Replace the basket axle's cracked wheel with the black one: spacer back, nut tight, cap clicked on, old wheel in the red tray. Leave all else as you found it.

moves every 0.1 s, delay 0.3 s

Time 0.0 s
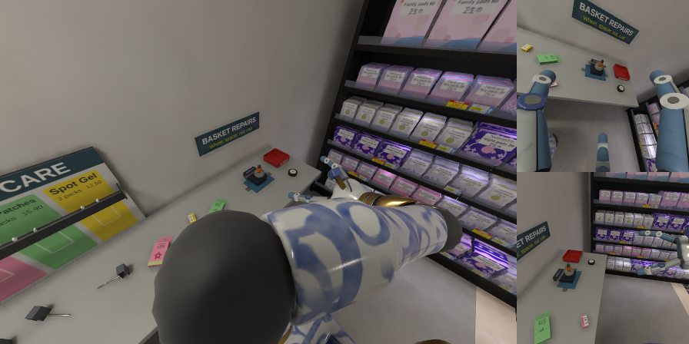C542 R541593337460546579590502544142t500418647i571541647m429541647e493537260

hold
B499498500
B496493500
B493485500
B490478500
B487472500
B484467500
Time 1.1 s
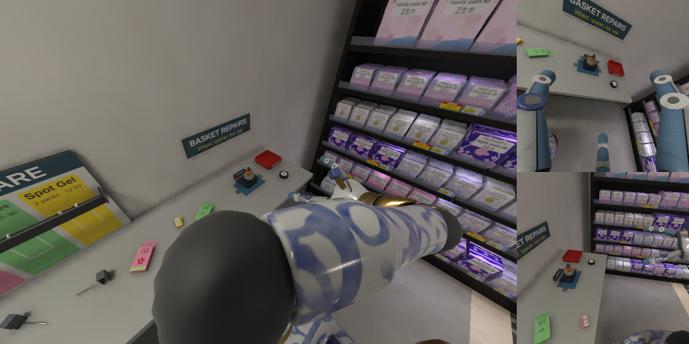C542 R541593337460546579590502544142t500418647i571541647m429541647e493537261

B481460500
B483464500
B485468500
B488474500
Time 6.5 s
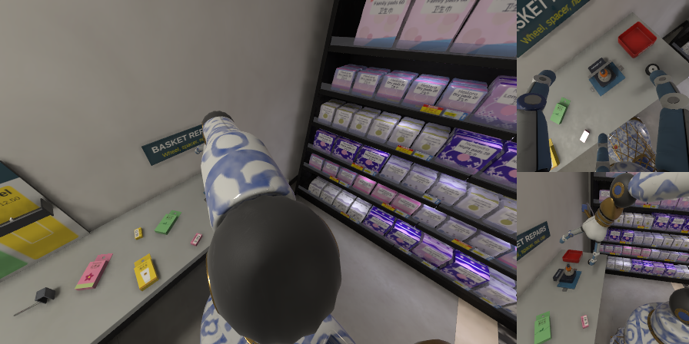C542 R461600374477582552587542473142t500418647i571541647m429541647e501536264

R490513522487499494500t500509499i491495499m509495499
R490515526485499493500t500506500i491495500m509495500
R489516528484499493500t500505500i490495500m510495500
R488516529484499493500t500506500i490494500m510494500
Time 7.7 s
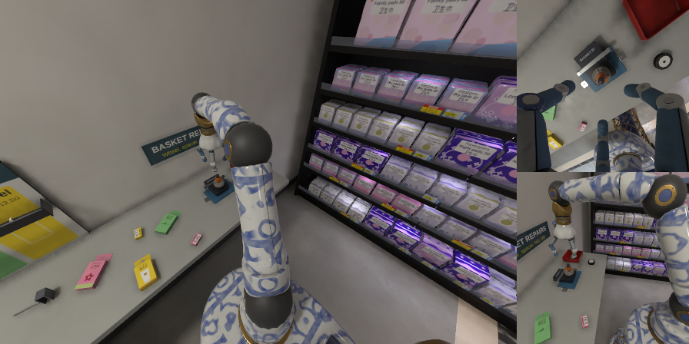C542 R452620396499600502593501465070t500449647i534519641m466519641e493550324

Rt500512488i498499498m502499498
Rt500511493i496497497m504497497
Rt500512498i486492492m514492492
Rt500498501i501500500m499500500
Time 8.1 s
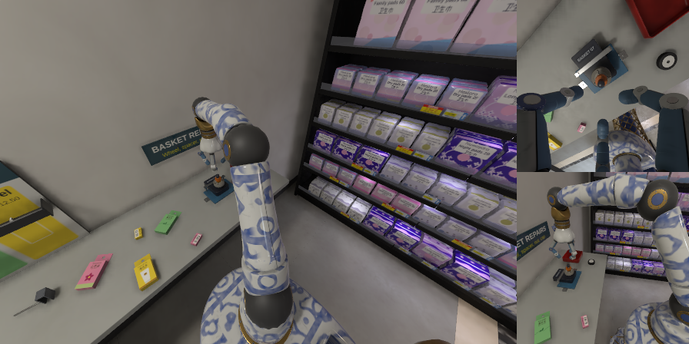C542 R452622396500600500594500465050t500464638i527516633m473516633e492552326

Rt500498498i503502502m497502502
Ri507504504m493504504
hold
R500501500t500501498i498499500m502499500
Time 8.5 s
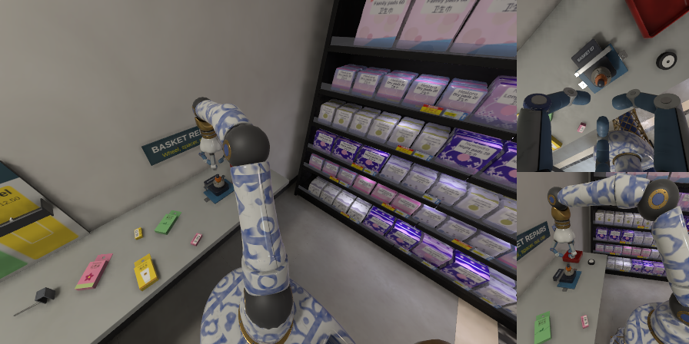C542 R452622396500600500594500465041t500469635i524513631m476513631e492552325

R499510501t500503499i495498500m505498500
R499521502
R498527503t500504500i496497500m504497500
R498529502t500505500i496497500m504497500
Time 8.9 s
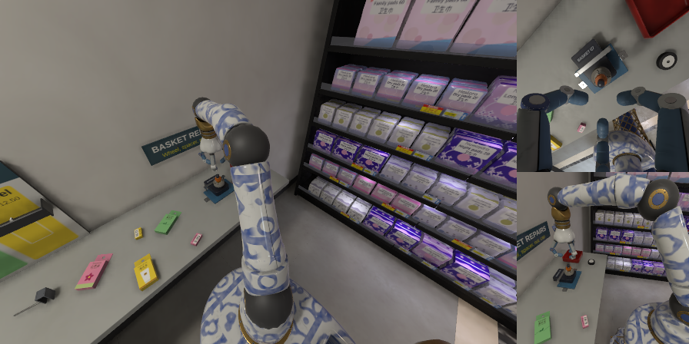C542 R451624396500600500594500465041t500470633i524514633m476514633e492552326

R499528502t500505500i496497500m504497500
R499527501t500504500i495498500m505498500
R500519501t500503500i495498500m505498500
R500511500t500503500i495497500m505497500
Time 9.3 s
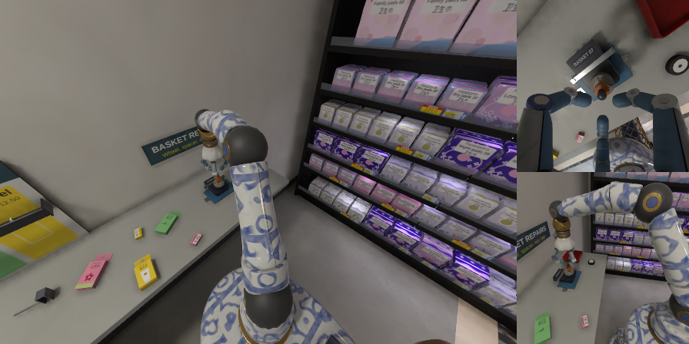C542 R451636397500600500594500465029t500476633i519511633m481511633e491554328

Rt500504500i496497500m504497500
Rt500504500i496497500m504497500
Rt500504500i495497500m505497500
Rt500505500i495497500m505497500
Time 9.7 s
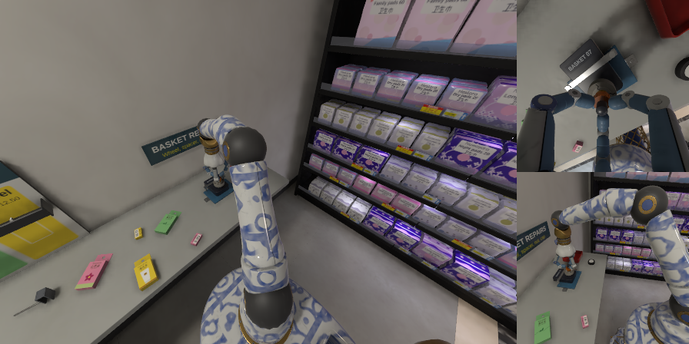C542 R451642397500600500593500465018t500480633i514508633m486508633e491555330

Rt500505500i500500499m500500499
Rt500500499i498499498m502499498
Rt500505496i490495493m510495493
Rt500509492i484491487m516491487
